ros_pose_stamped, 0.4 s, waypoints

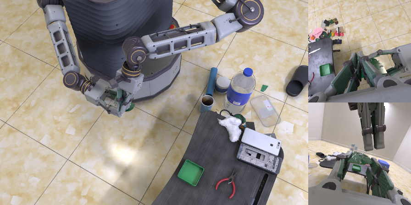R 481 291 491, 1 100 1, 100 -1 1, 51. L 503 324 551, 45 -2 -89, -1 -100 2, 3. Camera 903 705 1500, -43 -26 -86, -50 86 -2
right_pose: {position: {x: 0.4813, y: 0.2907, z: 0.4911}, orientation: {x: -0.500, y: -0.497, z: -0.507, w: 0.496}}
right_gripper: {position: 0.0506}
left_pose: {position: {x: 0.5034, y: 0.3241, z: 0.5514}, orientation: {x: 0.973, y: -0.002, z: 0.230, w: 0.009}}
left_gripper: {position: 0.0033}

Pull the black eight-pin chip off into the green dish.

right_pose: {position: {x: 0.4813, y: 0.2908, z: 0.4912}, orientation: {x: -0.500, y: -0.496, z: -0.507, w: 0.496}}
right_gripper: {position: 0.0408}
left_pose: {position: {x: 0.5063, y: 0.3886, z: 0.5393}, orientation: {x: 0.974, y: 0.010, z: 0.225, w: 0.005}}
left_gripper: {position: 0.0000}
